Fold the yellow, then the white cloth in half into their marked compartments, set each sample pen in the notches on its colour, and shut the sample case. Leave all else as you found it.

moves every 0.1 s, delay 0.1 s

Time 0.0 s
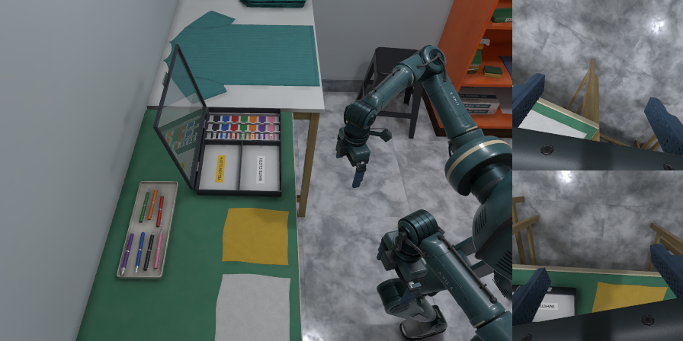C548 R567737462500600499526500403110e621680514 L580736373500600500526500404110e620693311

hold
B502499499
B508495496
B517490492
B526485488
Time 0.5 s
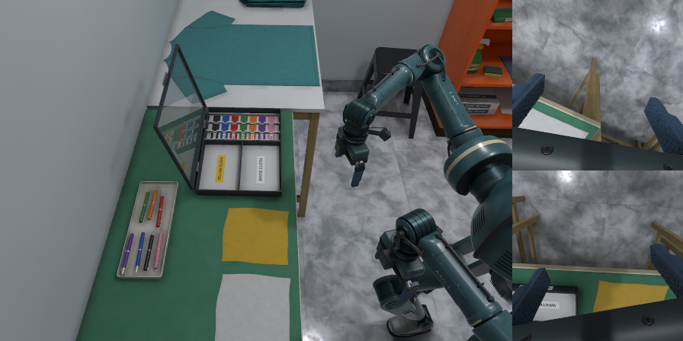C548 R565736463500600500525500403110e620680515 L578736374500600500526500403110e618693312

B534480484
B541476481
B546472478
B552469476
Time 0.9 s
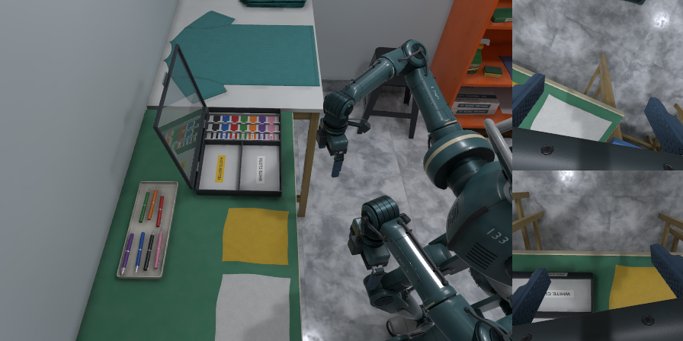C548 R551736473500600500520500402110e610680521 L560736384500600500521500402110e599693319

B556466474
B559464472
B560463471
B560463471
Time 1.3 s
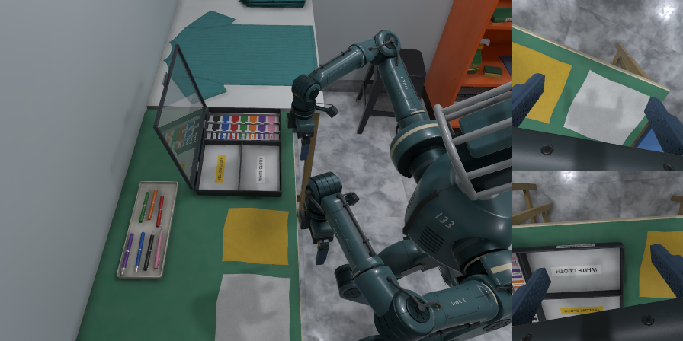C548 R530737491500600499513499401110e593680534 L532737402501600500513500401110e567693333

B561463471
B559464472
B555467475
B550469476
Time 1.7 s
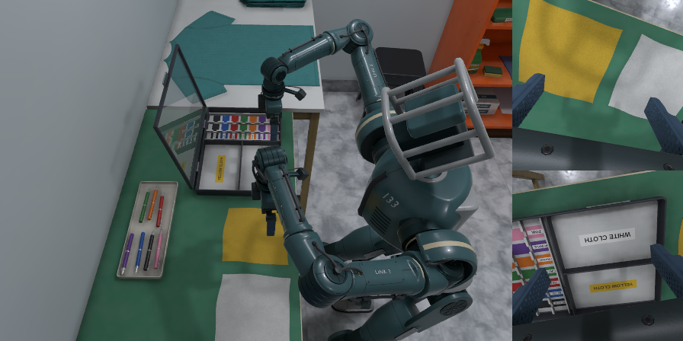C548 R510737512500600499504499400110e576680550 L504737423501600500505500400110e533693351

B545473478
B539477482
B532481485
B524486489
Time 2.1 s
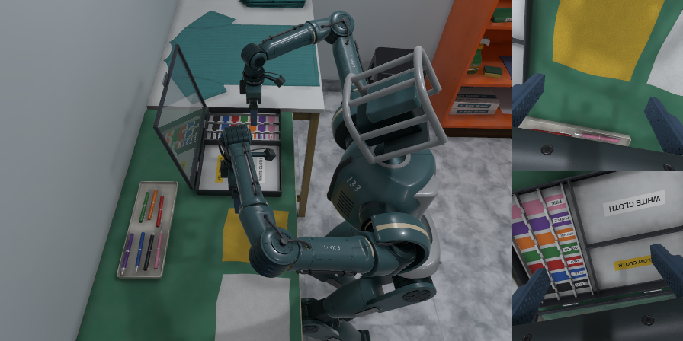C548 R496737528500600499498499400110e564680563 L485737439501600500499500400110e508693367

B516491492
B508496496
hold
hold
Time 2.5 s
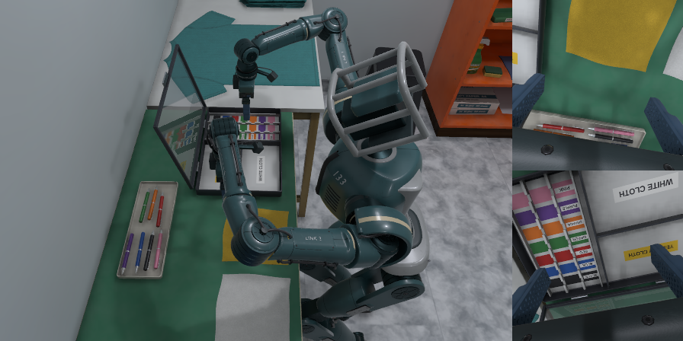C548 R492737534500600499496499400110e559680568 L479737445501600499497500400110e499693374

hold
hold
R500500500500495500460 L502503497500505500460
R500500500500489500460 L504507494501511501460
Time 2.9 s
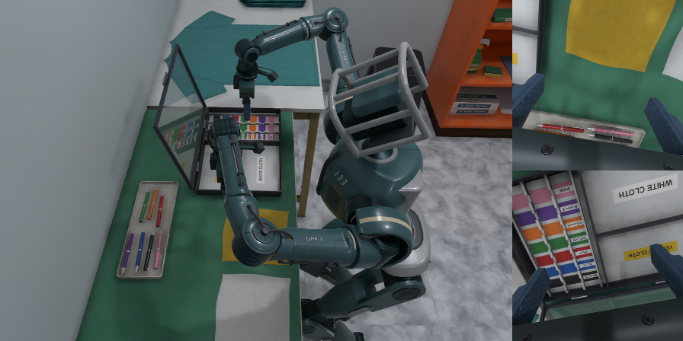C548 R493737533500600500497500400110e560680567 L480737444500600500497500400110e499693374

R500500500500481500460 L507514489502520502460
R500500500500474500462 L509518485503528502462
R500500500500470500500 L510521483503532502500
R500500500500469500500 L511521483503533503500
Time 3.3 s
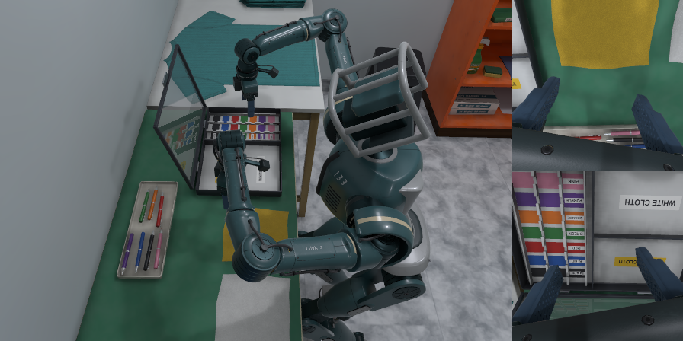C548 R493737533500600499527500404076e559682568 L483743439498600503465502406076e499698367

R500500500500468500500 L511521483503533503500e506516474
R500500500500468500500 L511521482502533502500e508515473
R500500500500468500500 L511521483502532502500
R500500500501469500500 L512521483503532503500
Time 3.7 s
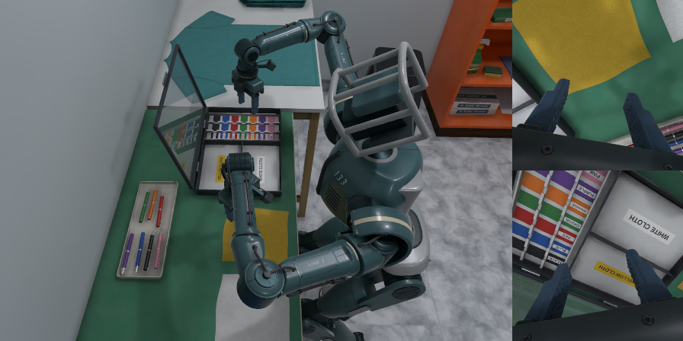C548 R493737533500600499568500426061e558684570 L487752432497600508425503433060e501705356

R500500500501469500500 L512520483503532503500
R500500500500468500500 L512521483503533502500
R500500500500468500500 L511521483503533502500
R500500500500471500500 L510519484503530503500
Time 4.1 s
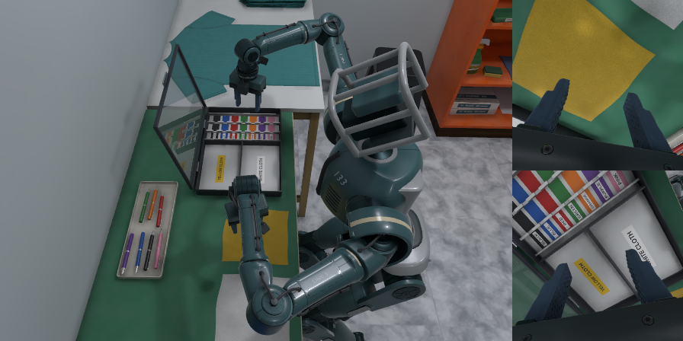C548 R492736533500600500593500464061e558686571 L493760425499599514403502475060e506714346

R500500500500478500500 L509515487502524502500
R500500501500485500500 L506510491501516501500e508503491
L503505496500508501500
R500500500500498500500
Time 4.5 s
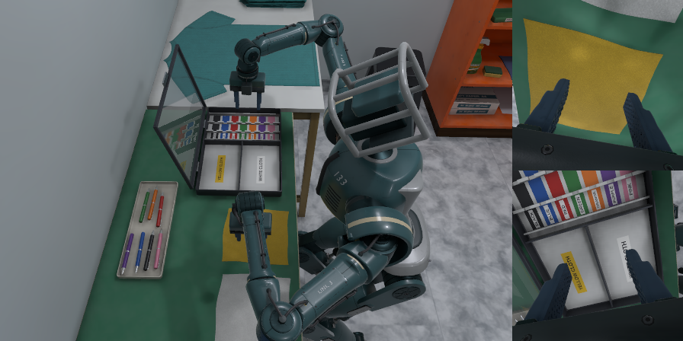C548 R493737533500600500600500493061e557688571 L496766420501599517400500506060e511719339

L500500500500500500500
hold
hold
R500500501
R500501503500501500500
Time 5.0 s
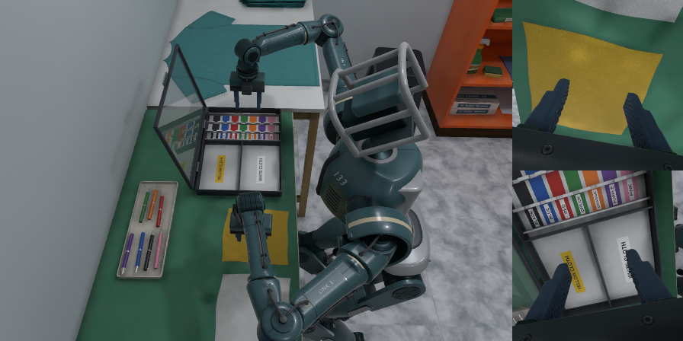C548 R493736533500600500600500493061e557688571 L496766420501599517400500506060e511718338

R501502505499503500500
R503502507498505501500
R504503510498507501500e511507506
R505505512497508501500e513507506
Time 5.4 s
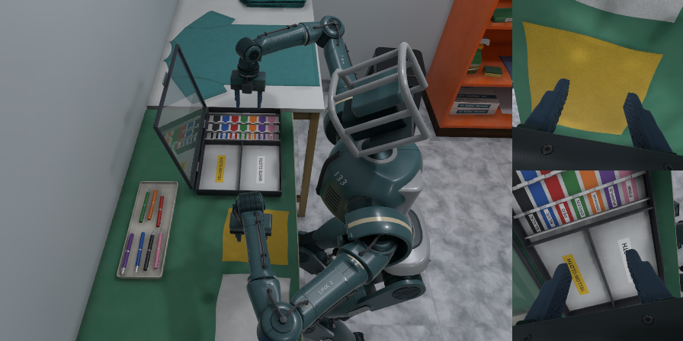C548 R493737536499600498599501488061e559690573 L496766420501599517400500506060e511718338

R505506512496509502500e514511507
R505508513495510502500e515515508
R505510512494511502500e515518508
R506513510493511501500e515520508
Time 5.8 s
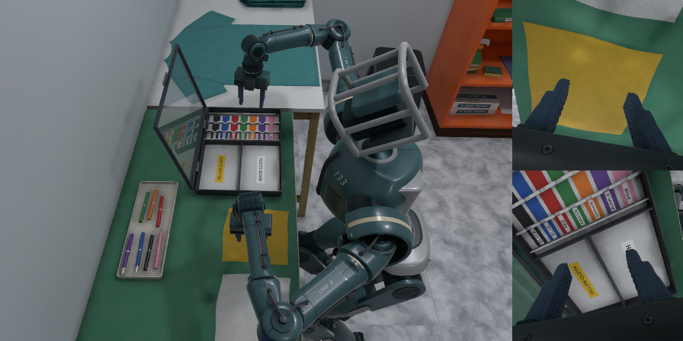C548 R495740541496600492597502474061e565694576 L496766420501599517400500506060e511718338

R506515508492511501500e514524508
R504517504491510501500e512528508
R502519499490510501500e509531507
R500522493489509500500e506533506
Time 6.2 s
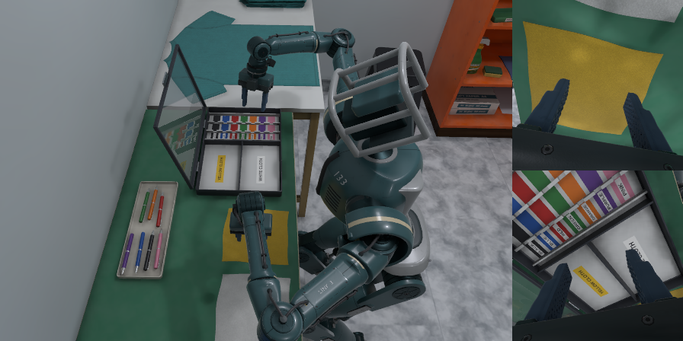C548 R497747544492598480591500460061e571705579 L496766420501599517400500506060e511718338

R498522487489508499500e500534504
R496522481488506499500e496537501
R494521473488504499500e489546500
R491519466488502499500e484536498
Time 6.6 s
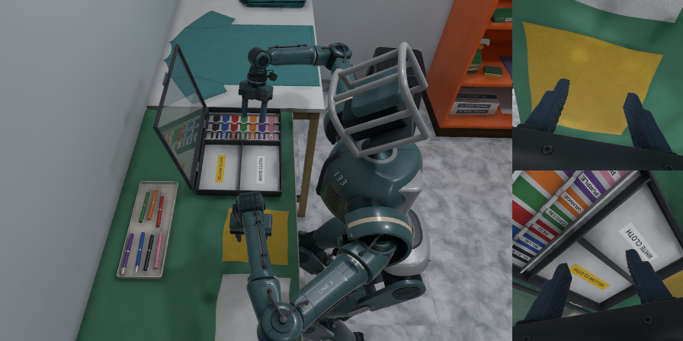C548 R496756538490593465587491451061e571719581 L496766420501599517400500506060e511719338

R488516457489500499500e478532496
R488513453490498499500e472527493
R489509449491496499500e469525491
R490506445492494499500e464521488
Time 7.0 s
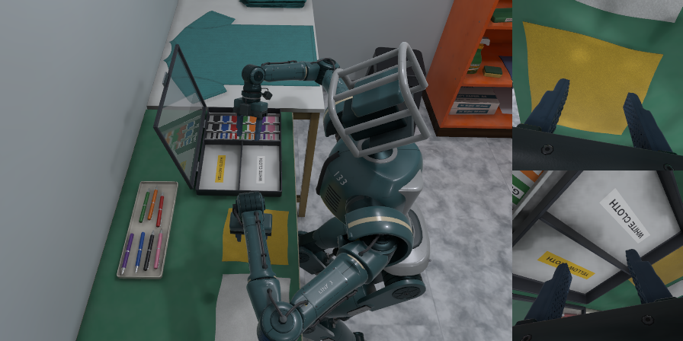C548 R492762520492587451587482454061e563734579 L496766420501599517400500506060e511718338

R493503443495492499500e461516486
R496499442497491500500e459509484
R499497444499491501500e458502482
R502497445501490501500e458497481
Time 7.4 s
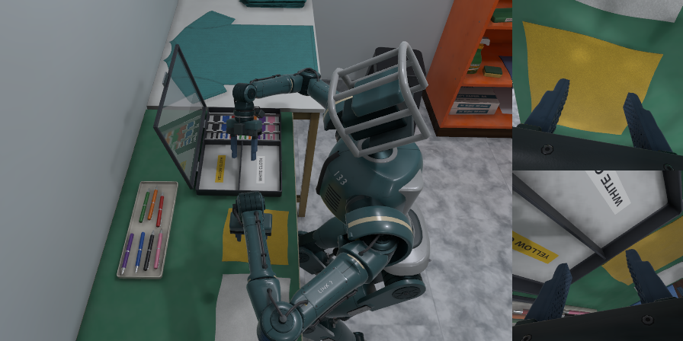C548 R489763497499584445591478465061e546741573 L496766420501599517400500506060e511718338

R505497450503490501500e459492479
R507497454504490502500e461486477
R509498459506490502500e465482479
R511499465508491503500e468479478
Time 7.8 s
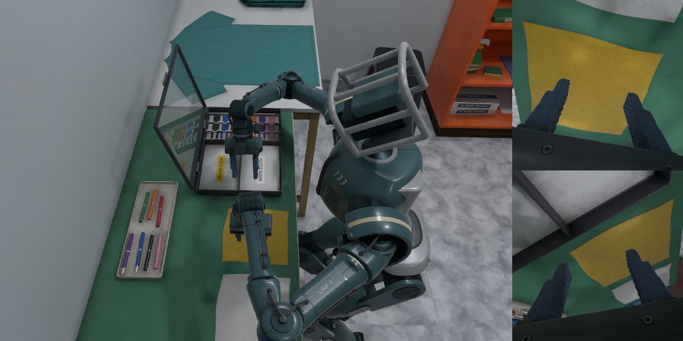C548 R491762476505587450596481478061e529738565 L496766420501599517400500506060e511718338

R511501470509492503500e471477478
R510502475509493504500e475475479
R508504481509494504500e479475479
R508504486509495504500e483475481
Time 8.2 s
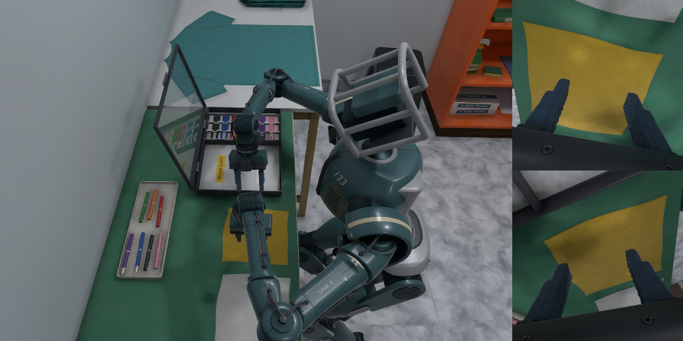C548 R495763464506593463598489487061e516728555 L496766420501599517400500506060e511719338

R507504490509496504500e486475483 Le500499501
R505505493508496504500e489479484
R503504495507497504500e492480487
R503504497506498503500e494482488
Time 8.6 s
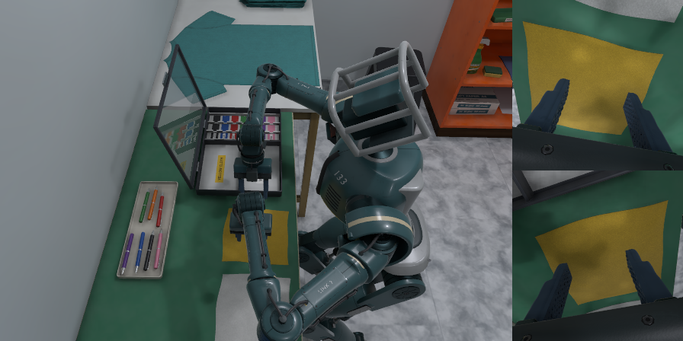C548 R498765460502597476600495492061e510718548 L496766420501599517400500506060e511718338

R502503499505499503500e496487491
R501502500504499502500
R501501500503499501500
hold
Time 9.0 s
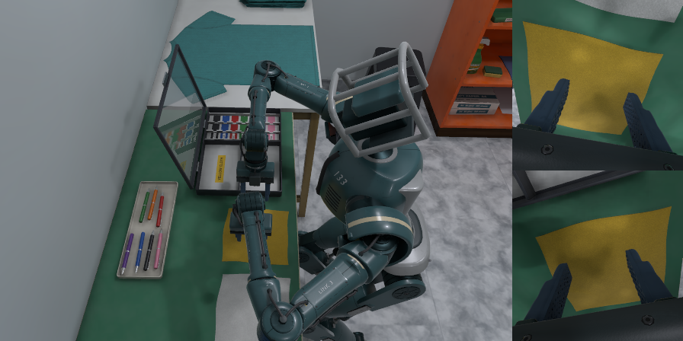C548 R499766460499598482600500493061e508712544 L496766420501599517400500506060e511718338

hold
R500501500 L500501500
R501508499 L501508498
R503517498e498505497 L503517496500501500500
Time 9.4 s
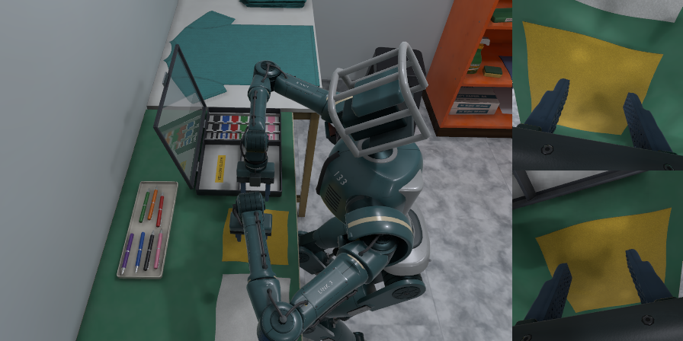C548 R499767460499599483600500494061e507712543 L496767420501599517400500506060e511719338

R505528497500501501500 L505529495
R506533497 L506536494500501500500
R505531498 L504534495
R502523499 L502526497
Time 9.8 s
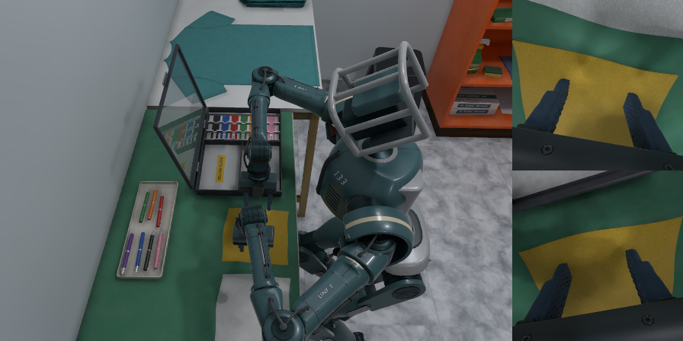C548 R500778458498599483600500493061e506717542 L498779418501599517400500508060e513724336

R500515499 L501517499
R500509500 L500510500
L500505500
hold
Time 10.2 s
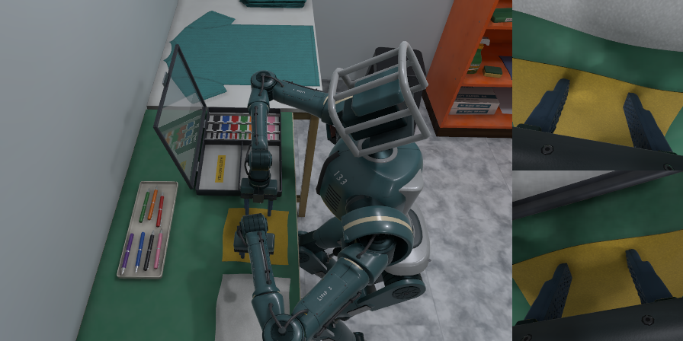C548 R501784458498599483600501493061e506721541 L498786417501599517400500508060e514728335

hold
R500500500
R500501500 L500502500
R500503500
R500504500 L501503500
R500505500
hold
R500504500500500500490 L500503500500500500490
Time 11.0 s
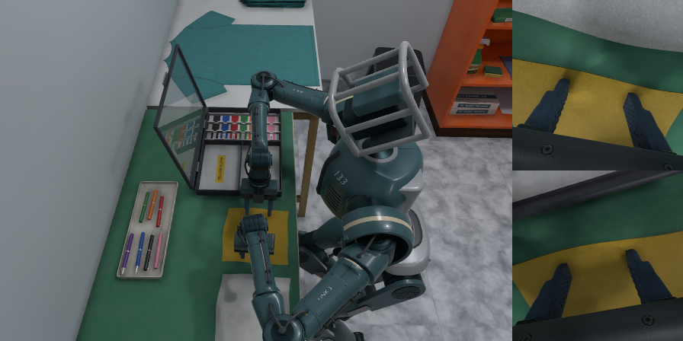C548 R501784458498599483600500493060e506721541 L498786417501599517400500508060e514728335

R500503500500500500490 L500503500500500500490
R499503500500500501490 L500503500500500500490
R498503500500500501490 L499503500500500500490
R498503500500501501490 L499503500500500500490
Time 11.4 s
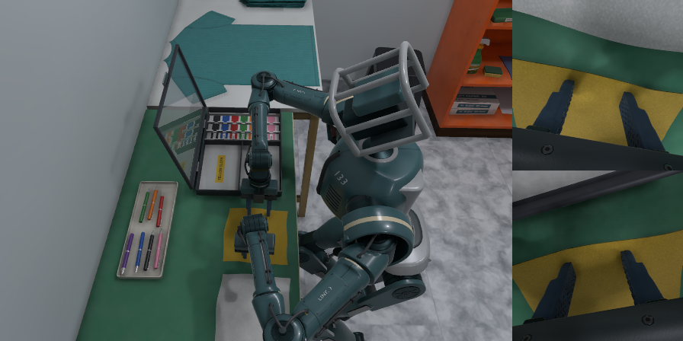C548 R501785458499599483600500493047e506721541 L499786417501599517400500508050e514728335

R498503501500501500490 L499503500500500500490
R498503501500500500490 L499503500500500500490
R498503500500500501490 L499503500500500500490
R499503500500500501490 L499503500500500500490
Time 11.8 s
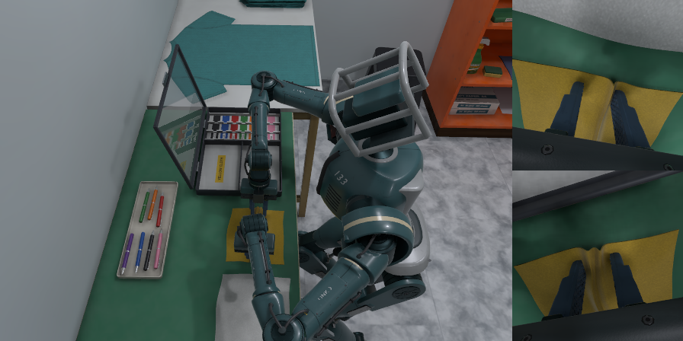C548 R501785458499598483600500492028e506721541 L499786417502599517400500508031e514728336

R500504500500500500490 L500503500500500500490
R500503501500500500491 L500503500500500500490
R499503501501500500493 L499503500500500500493
L499503500500500500494
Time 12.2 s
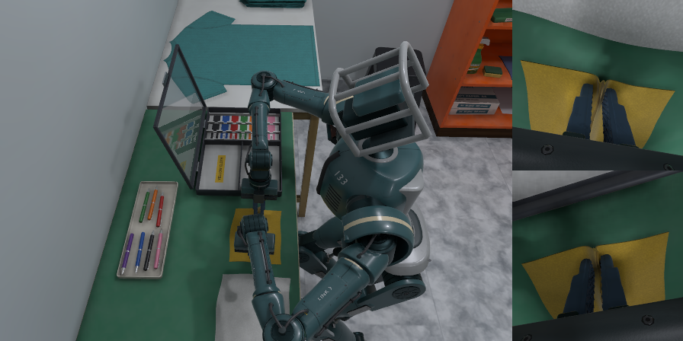C548 R501784458498598483600500492009e506721542 L499786418501599517400500508012e514728336

R499504500
R499504500500500500500 L500503500500500500495
hold
R499503500
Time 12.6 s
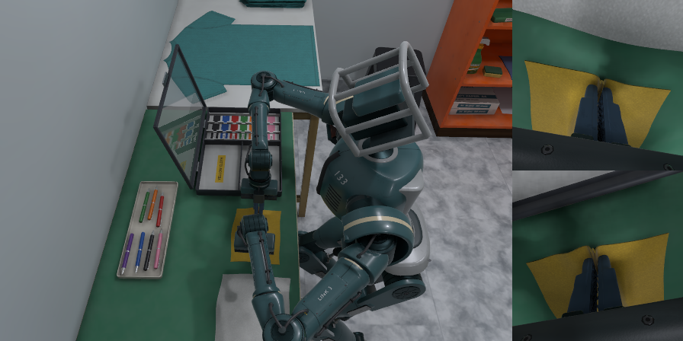C548 R501785458498599483600500492004e506721541 L499786418501599517400500508003e514728336

L499504500
hold
L499503500
R499504500
hold
hold
R499503500
hold
hold
R499504500
hold
hold
R499503500
L499504500
hold
R499504500 L499503500
hold
hold
hold
R499503500
hold
hold
R499504500
hold
hold
R499503500 L499504500
hold
hold
R499504500 L499503500
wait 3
R499503500
hold
hold
R499498501 L500498501
R499491502 L500492502
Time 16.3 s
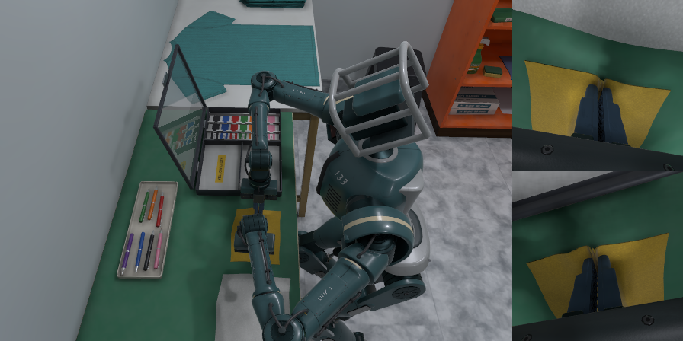C548 R501784458499599483600500492004e506721541 L499786418501599517400500508003e514728336

R499480504 L500480505
R500470506 L500470507
R500463509 L501463509
R500460512 L501461512
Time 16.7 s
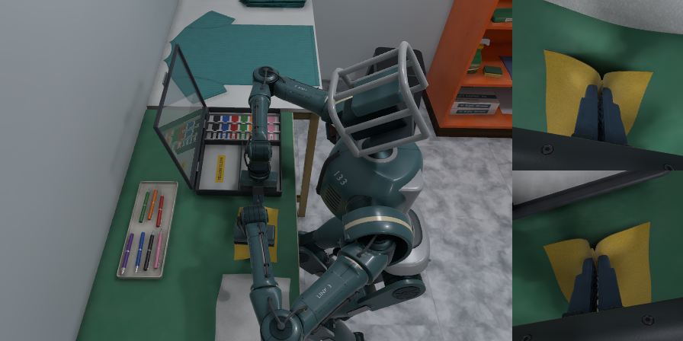C548 R501775460498599483600500492004e507718543 L499776420501599517400500508003e512725337

R498460516 L499460516
R495462519501500501500 L496462519500500501500
R488470526501500503500 L490469526500500503500
R481480533501500505500e522493525 L483479532500500505500e481483531
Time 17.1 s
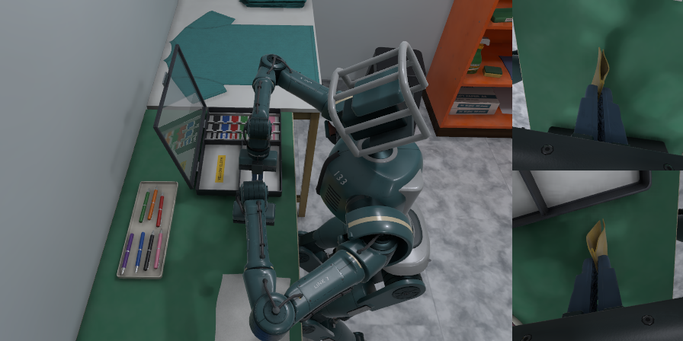C548 R500758467497599483600502492004e512710549 L497760427500599517400499508003e507718343

R472490541500500507500e526499529 L474489541501499507500e481486538
R466497546501499508500 L467496546501499509500
R463502548501499509500 L464501548501499510500
R462503549501500510500 L463502549501499511500
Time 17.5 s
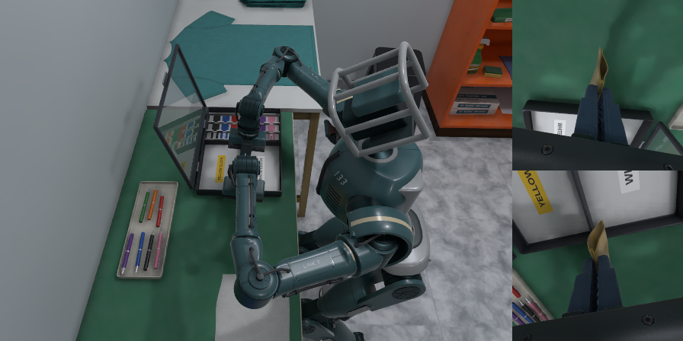C548 R488754484487598484599512493004e522710560 L486756444490598517401489507003e499712359

R463502549501500510500 L463502549501499511500
R463502549501499510500 L464502549501500511500
R463502548501499510500 L464502549502500510500
R464502548501500509500e518504511 L463502549502499510500e498497547
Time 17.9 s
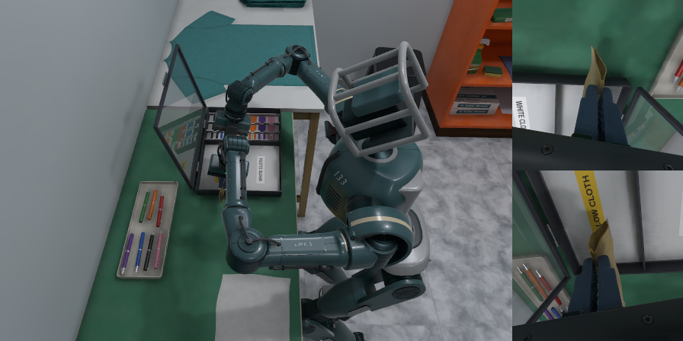C548 R472755505474595484596526494004e533714569 L471756465477596518403475506003e494711379

R464501548501500509500 L463501548501499511500
R466500544501499509500 L466500545501499511500
R473501535501499508500 L473501535501500508500
R482501523501500505500 L482501523501500506500
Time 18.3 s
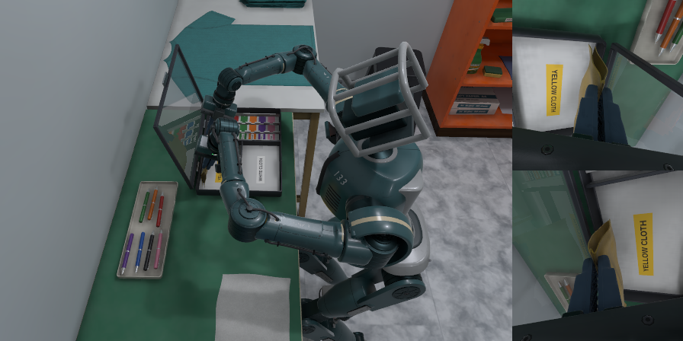C548 R458756524462591484593538496004e540716573 L457757484464592518407463505003e494710399

R491500510 L490501511
hold
R500500500500500501500
hold
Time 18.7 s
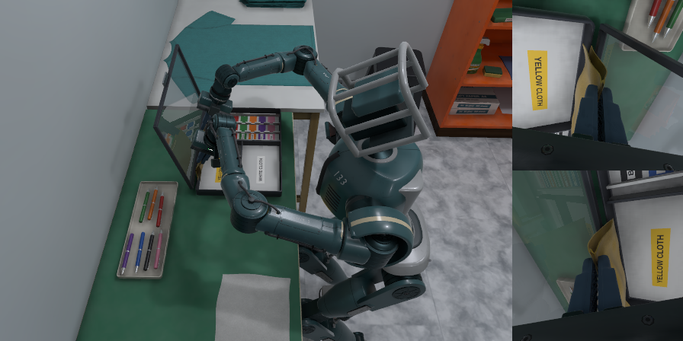C548 R454756528459590485591540496004e540717573 L453757488461590519409459504003e495711406

hold
hold
hold
R500500499
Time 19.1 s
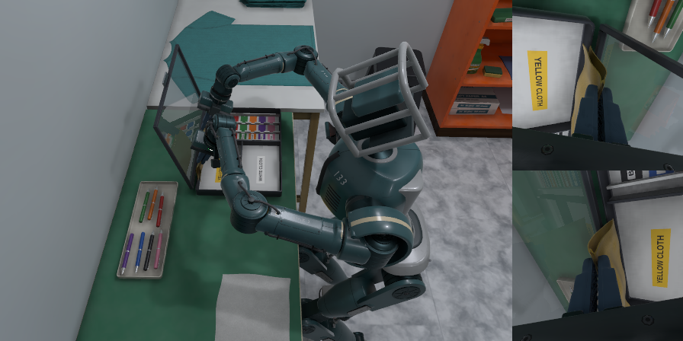C548 R454756529459590485591541496004e541717574 L453757488461590519409459504003e495711406

hold
R500500499
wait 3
R501505500 L501505500500500501500
R502511499500500502500 L501511500500500502500
